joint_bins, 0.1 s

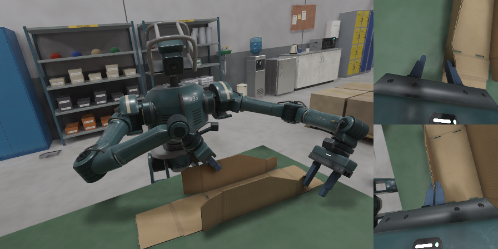R joints 76 26 -67 111 -89 76 -12, 383 46 92, -4 56 -82, 100 6 0, 2. L joints 68 55 -59 73 -73 87 -73, 535 306 36, 4 -57 -82, -100 -5 -2, 48. Torso joints 253. Base. Camera 962 -172 475, -92 21 -34, 25 96 -10

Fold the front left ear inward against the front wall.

128 128 128 128 128 128 128 0 126 131 128 138 128 124 134 142 128 128 128 128
